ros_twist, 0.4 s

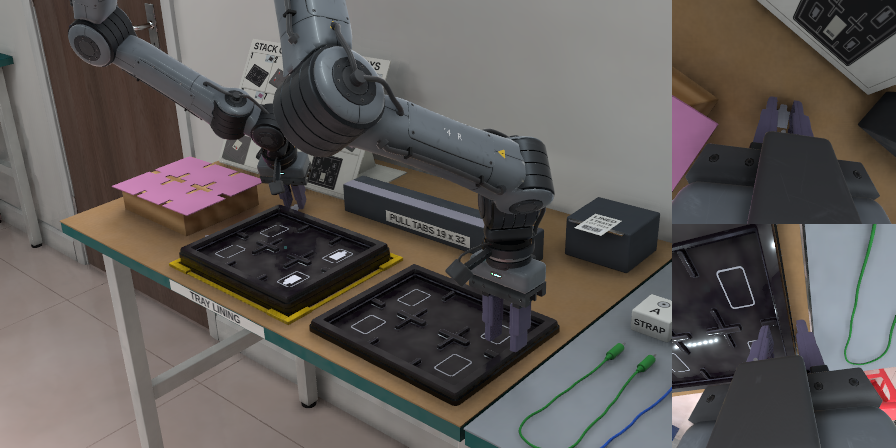R 158 -487 48, 0 0 -100, -2 -100 0, 32. L 352 168 17, 36 20 -91, 48 -88 0, 19. Base. Camera -727 -1087 732, 62 66 -42, 70 -71 -7

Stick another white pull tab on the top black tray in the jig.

right_twist: {linear: {x: 0.000, y: 0.000, z: 0.000}, angular: {x: 0.00, y: 0.00, z: 0.00}}
right_gripper: {position: 0.032}
left_twist: {linear: {x: -0.002, y: 0.003, z: 0.017}, angular: {x: 0.06, y: -0.12, z: 0.00}}
left_gripper: {position: 0.017}
cmd_vel: {linear: {x: 0.000, y: 0.000}, angular: {z: 0.000}}
